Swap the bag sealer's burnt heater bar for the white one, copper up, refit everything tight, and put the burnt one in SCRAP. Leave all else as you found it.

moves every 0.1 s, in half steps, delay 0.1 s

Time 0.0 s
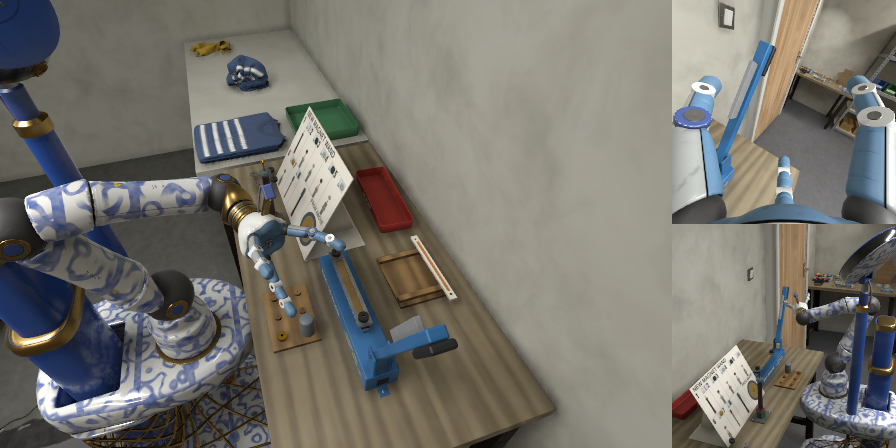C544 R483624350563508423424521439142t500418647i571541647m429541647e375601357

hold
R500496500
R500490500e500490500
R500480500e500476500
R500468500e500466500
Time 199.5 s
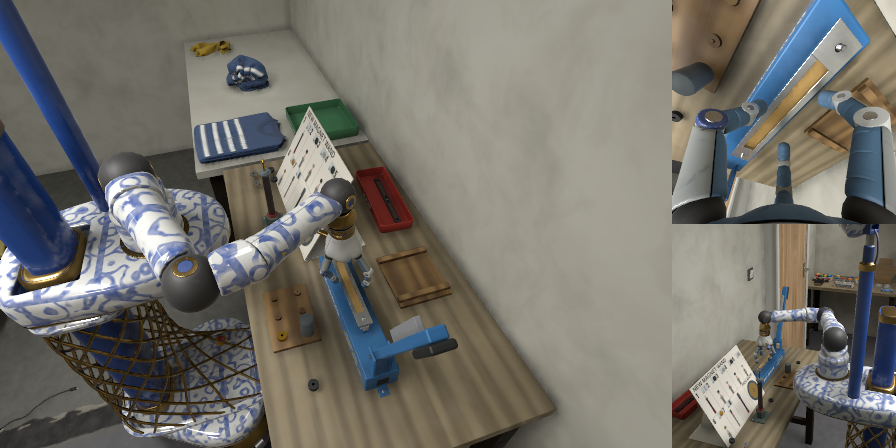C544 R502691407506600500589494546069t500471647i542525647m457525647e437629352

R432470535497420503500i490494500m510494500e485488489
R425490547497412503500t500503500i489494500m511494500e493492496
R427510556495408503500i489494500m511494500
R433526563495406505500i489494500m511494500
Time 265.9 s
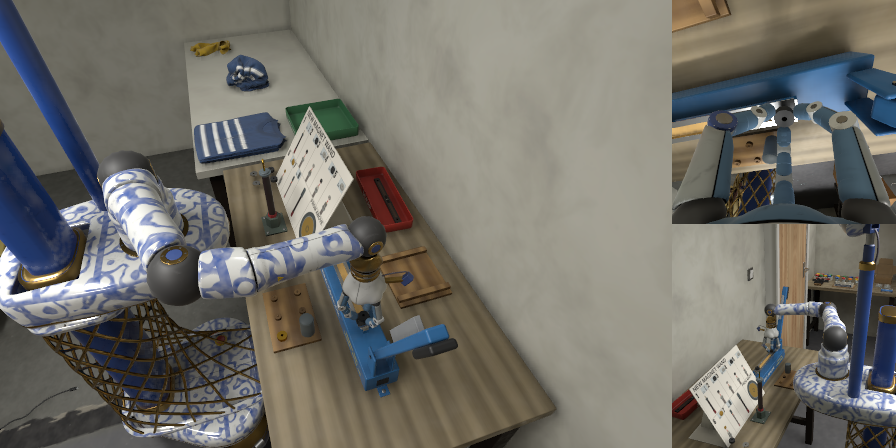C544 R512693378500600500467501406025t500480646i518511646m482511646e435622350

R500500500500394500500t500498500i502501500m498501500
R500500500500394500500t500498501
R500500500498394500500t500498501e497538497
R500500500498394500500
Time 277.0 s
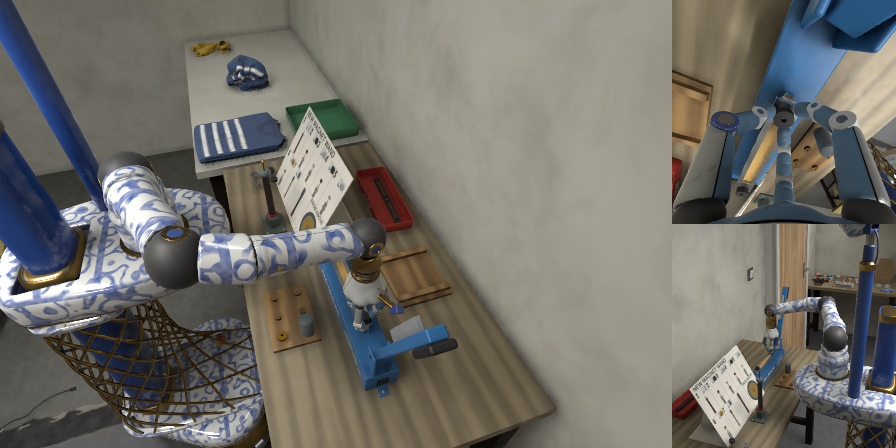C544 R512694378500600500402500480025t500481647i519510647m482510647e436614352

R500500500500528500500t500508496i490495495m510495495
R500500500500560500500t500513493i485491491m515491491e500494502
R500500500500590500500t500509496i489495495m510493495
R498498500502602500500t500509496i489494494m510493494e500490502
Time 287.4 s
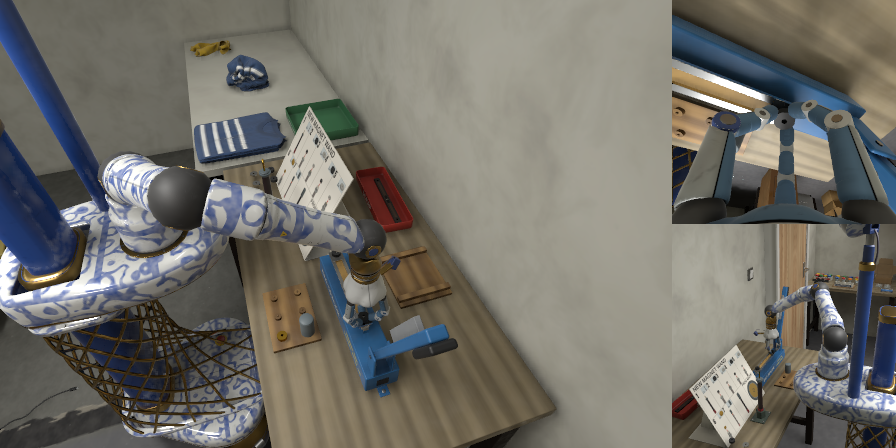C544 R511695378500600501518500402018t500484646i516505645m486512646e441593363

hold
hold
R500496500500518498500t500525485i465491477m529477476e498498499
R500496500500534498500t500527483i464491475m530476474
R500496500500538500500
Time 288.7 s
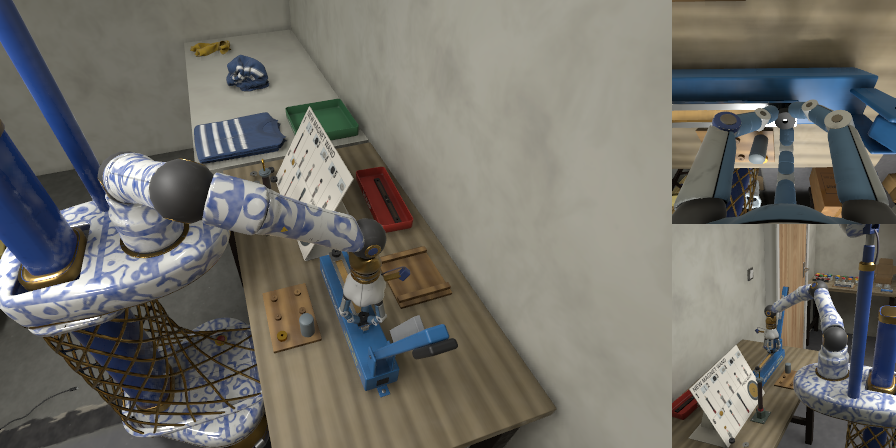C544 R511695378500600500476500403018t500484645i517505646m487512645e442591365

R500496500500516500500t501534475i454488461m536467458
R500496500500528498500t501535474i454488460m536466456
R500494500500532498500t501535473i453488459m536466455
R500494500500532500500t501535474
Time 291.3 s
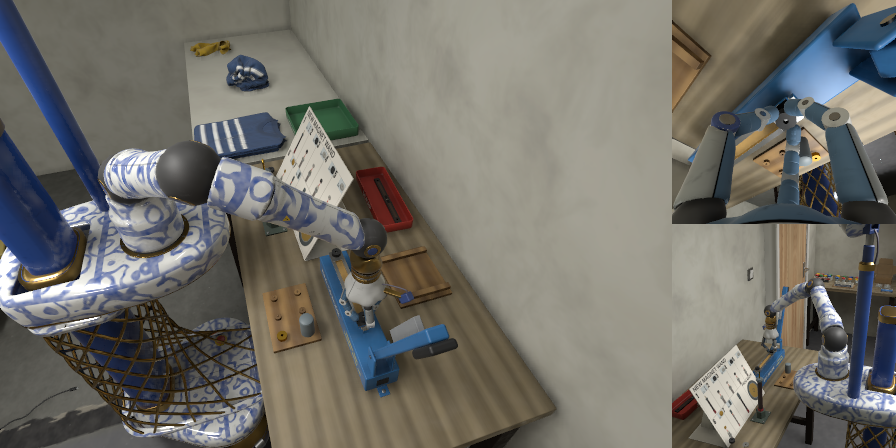C544 R512695378500600500418500443021t500484645i518499645m492519645e444587370

Rt500499499i500502499m498500499
Rt500495499i504506500m493501500
Rt500486501i510514501m486500502
Rt500480501i517518501m481501502
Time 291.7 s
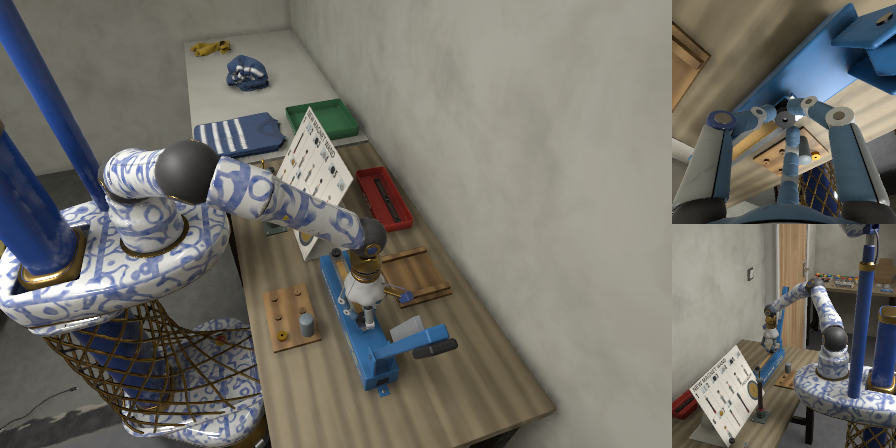C544 R512694378500600500418500443027t500480644i521503645m488520645e444586370

Rt500479501i516516501m479503501
Rt500481501i515513501m480506501
Rt500484501i512510501m482507500
Rm488505500
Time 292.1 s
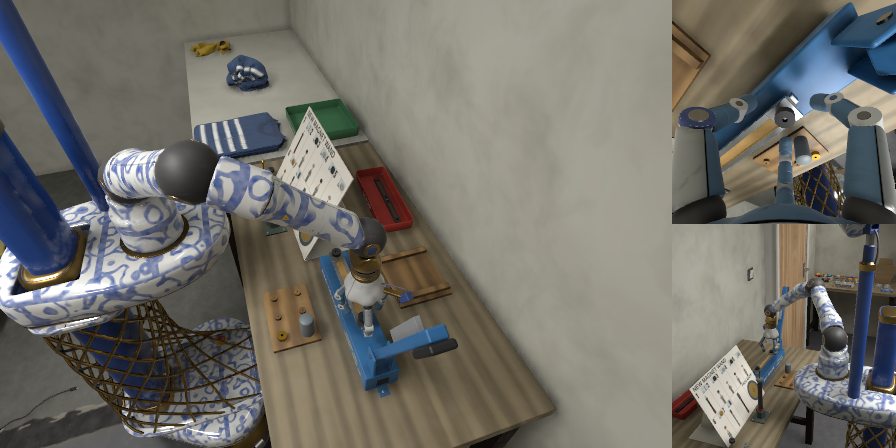C544 R512694378500600500418500443072t500455646i539521647m464523647e444586370

Rt500495500i505503500
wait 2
Rm499500500
hold
R500498500
R500484500500492498500
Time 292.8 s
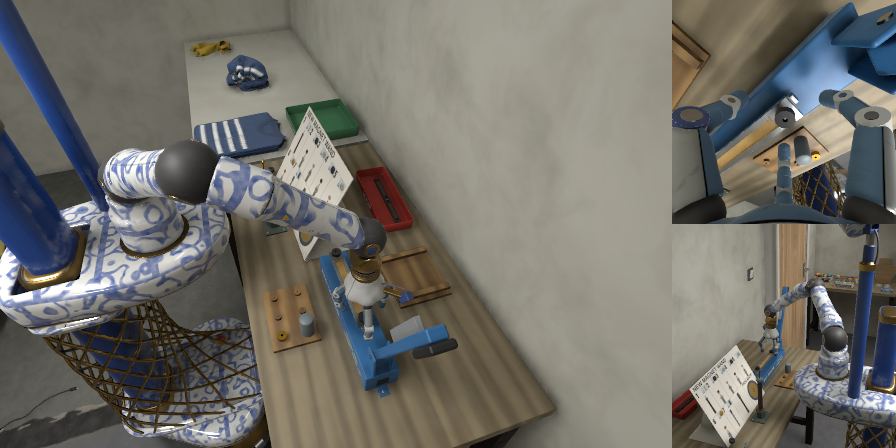C544 R512694378500600500418500443088t500447647i545526647m455526647e444586370

R500472500500482498500
R498472500500464498500e485492489
R498478500500446498500e484498483
R496480501498432499500e484498483
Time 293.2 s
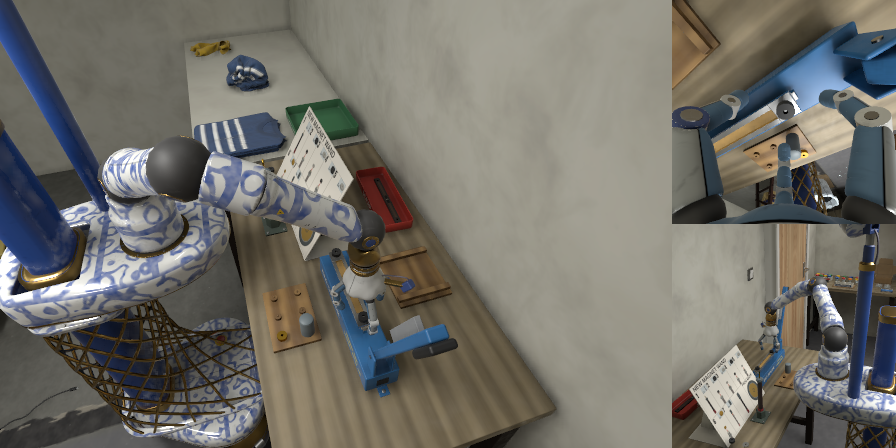C544 R512689378502600500432501427089t500448647i545526647m455526647e441584369

R495480503495420497500e481498482
R490484509495412497500e477498481
R486486510495408497500e475496481
R484484510493406497500e475496481
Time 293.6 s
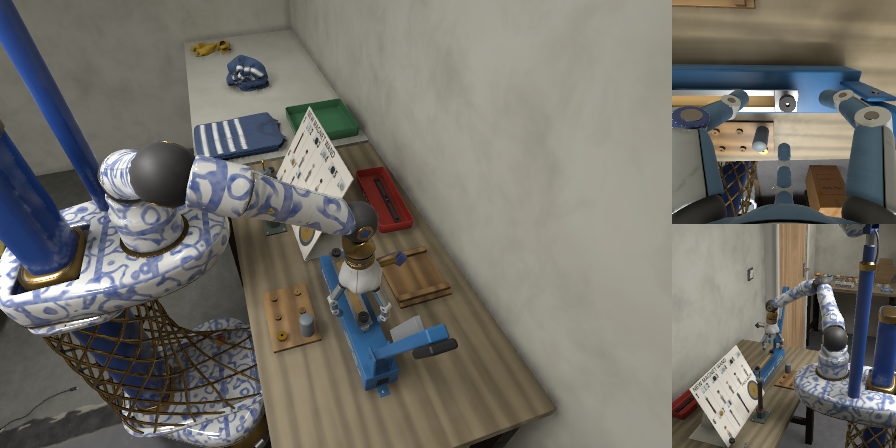C544 R510685379505600499488499401089t500448647i545526647m455526647e437584365

R484484512493404497500e475496481
R485486514493404497500e475498483
R484486512491406498500e477500483
R484484512489406498500e477502483
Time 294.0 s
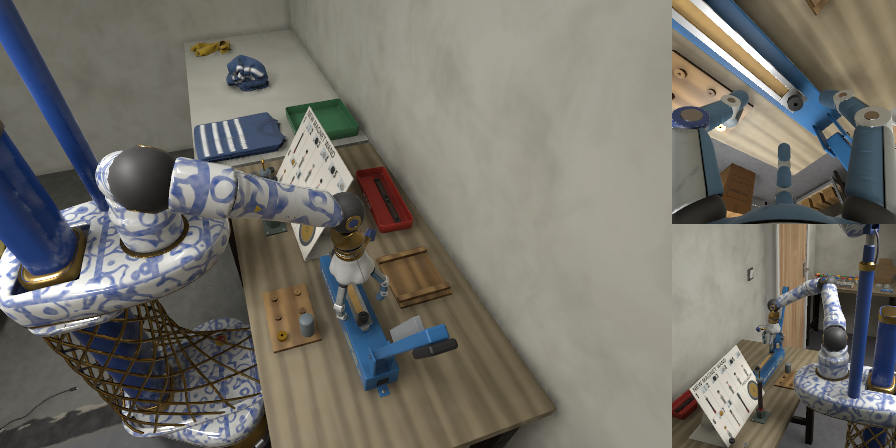C544 R507682382509600498558493418089t500447647i545526647m455526647e432583361

R484484512489406498500e477502483
R484484512487406499500e478502485
R484486512487408499500e480502484
R484486512487408499500e480502486
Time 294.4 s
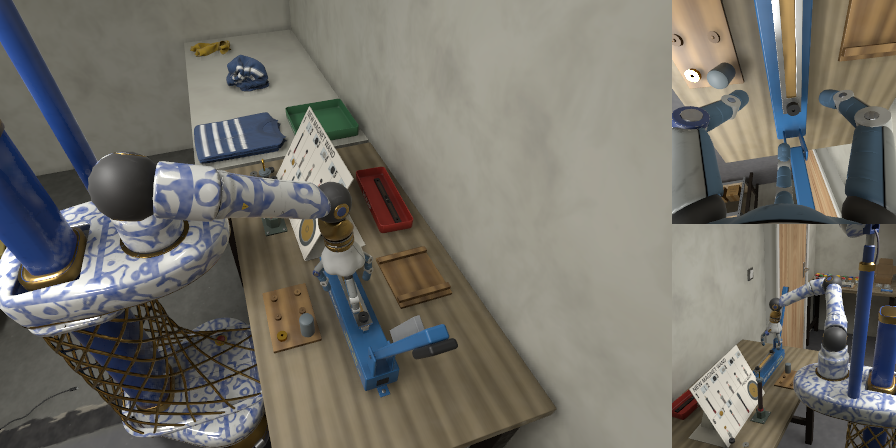C544 R504679384512599497594487470089t500447647i545526647m455526647e427583358

R484486512485406499500e480502486
R485486514484406500500e483504488
R484484512484406500500e483504488
R484484512482408500500e481502490
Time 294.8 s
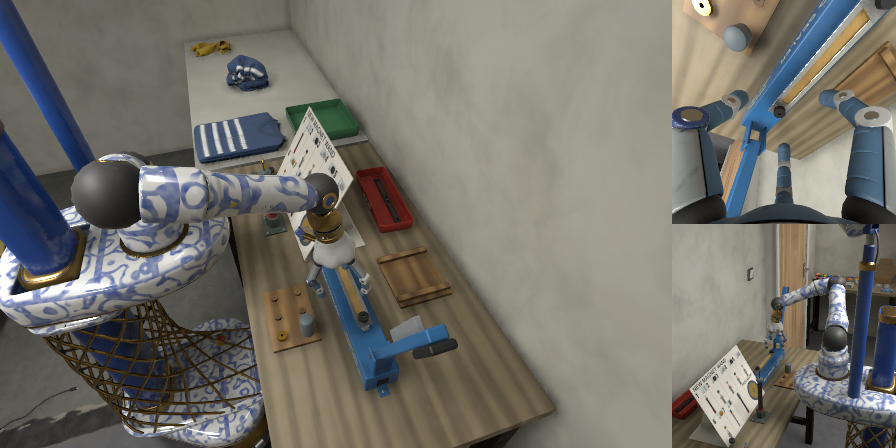C544 R500675387517599496586487549089t500447647i545526647m455526647e422583355

R484486512482408500500e481502490
R484486512482406500500e483502490
R484484512480408501500e483502490
R484484512478408501500e486502493
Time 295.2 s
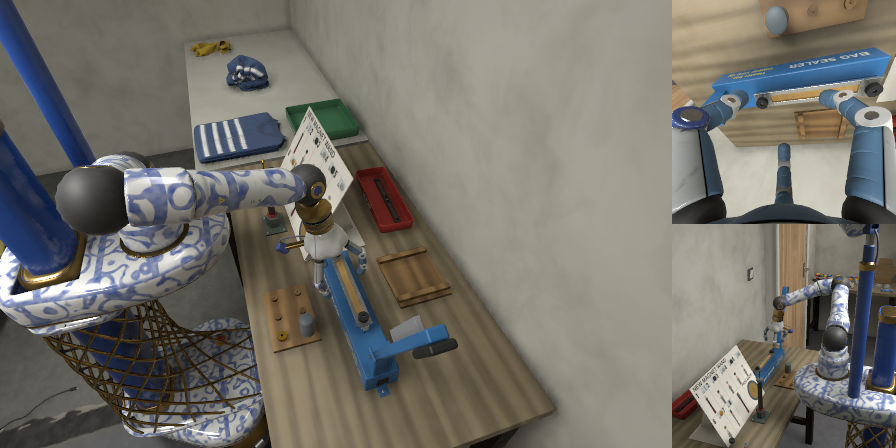C544 R496671390520598496532497595089t500447647i545526647m455526647e418584352

R482486512478408501500e484502494
R484486512478408501500e484502492
R484484512476408502500e486502493
R484484512474408502500e486500495
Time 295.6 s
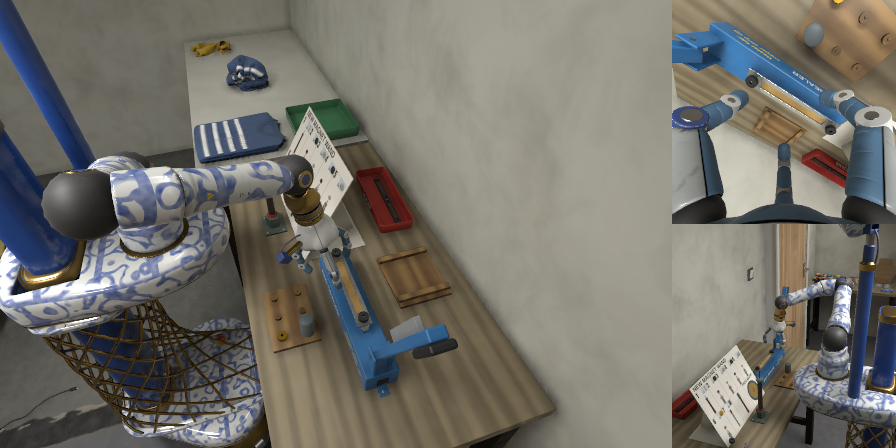C544 R493668392524597495463514592089t500447647i545526647m455526647e414584351

R484486512474410502500e486498495
R484486512474410502500e486500495
R484486512474408502500e484500494
R484486512474412502500e485500495
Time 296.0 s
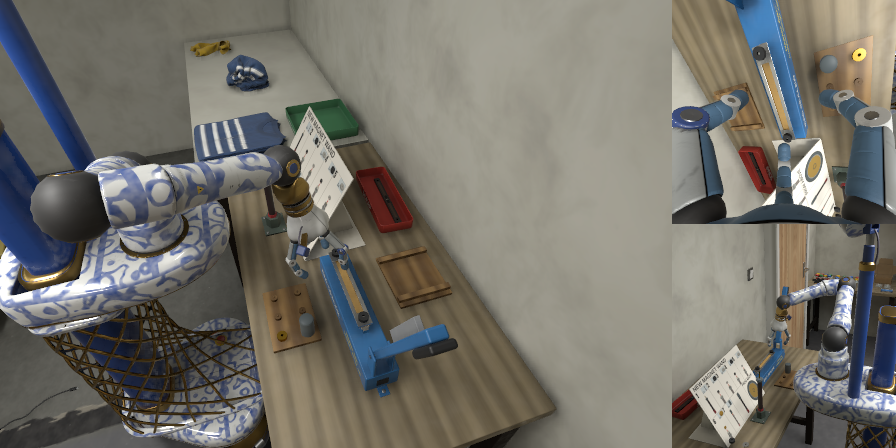C544 R489665395528596493413528541089t500447647i545526647m455526647e411584350

R484486512472416503500e489500496
R486486511474424502500e489500496
R490488509478432501500e489498498
R491492506482444502500e491500498
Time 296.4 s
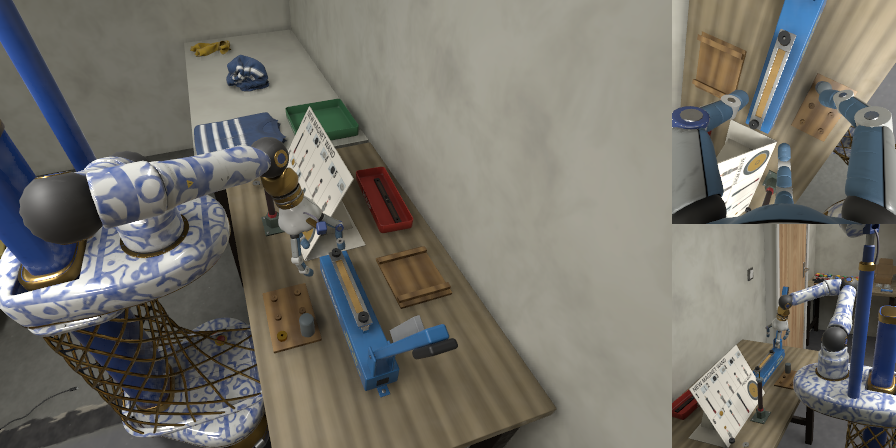C544 R486662397531595492407529478089t500447647i545526647m455526647e409584349

R491492506484454502500e493502497
R493494506488464501500
R495496503492474500500
R499498502496486501500
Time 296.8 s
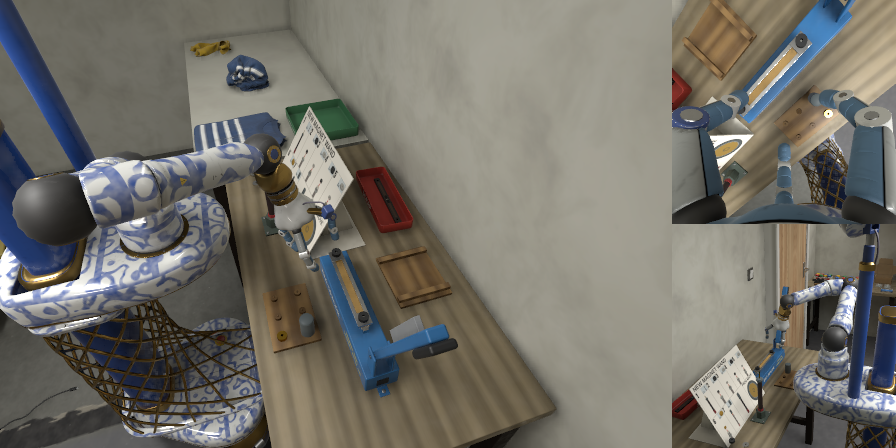C544 R485660399533594492420524445089t500447647i545526647m455526647e407584348

hold
R500500500500500500500
hold
hold
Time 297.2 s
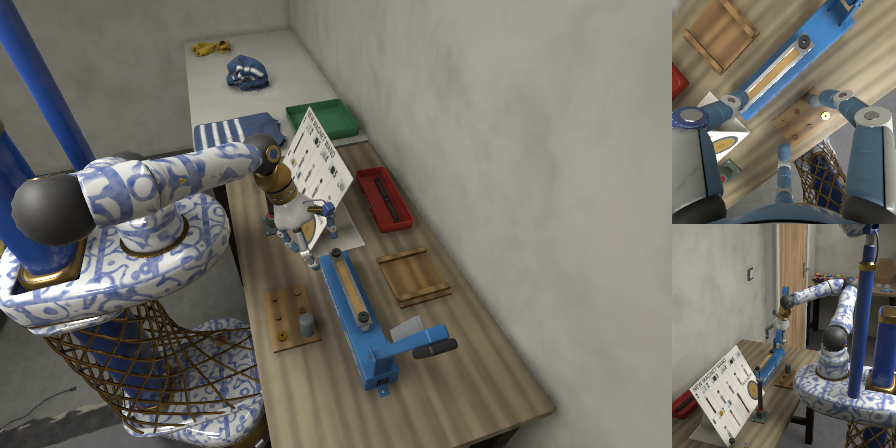C544 R485660399534594493422523442089t500447647i545526647m455526647e406584348

hold
hold
hold
hold
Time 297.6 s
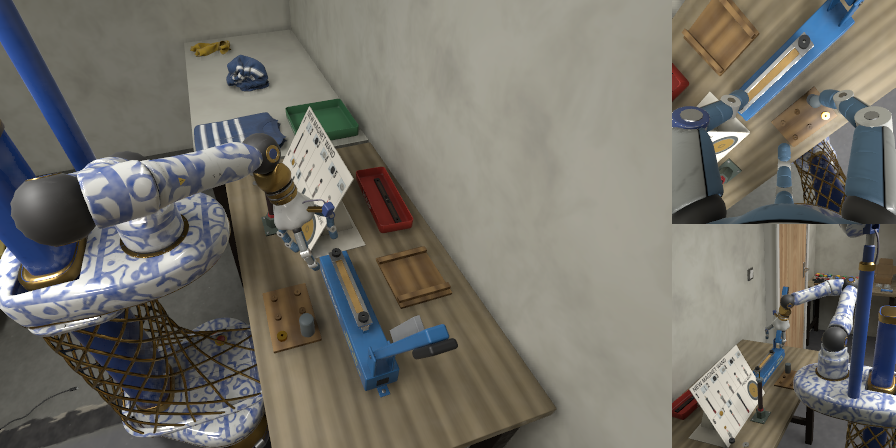C544 R484660399534594493422523442089t500447647i545526647m455526647e406584348

hold
hold
hold
hold
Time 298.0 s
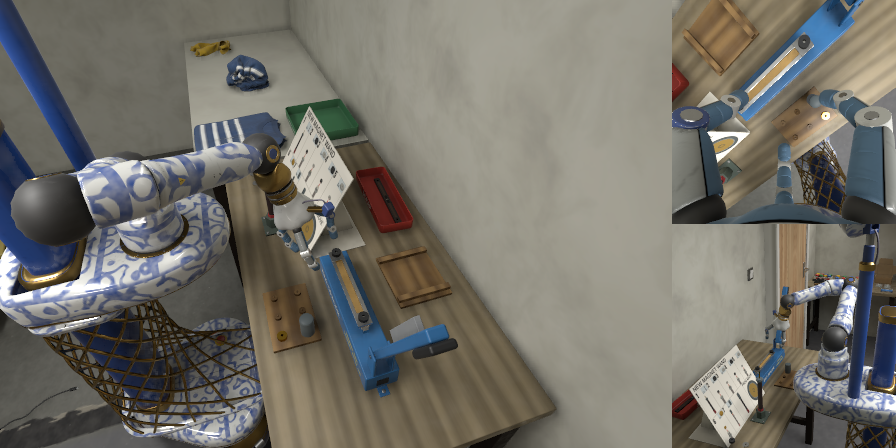C544 R485660399534594493422523442089t500447647i545526647m455526647e406584348

done
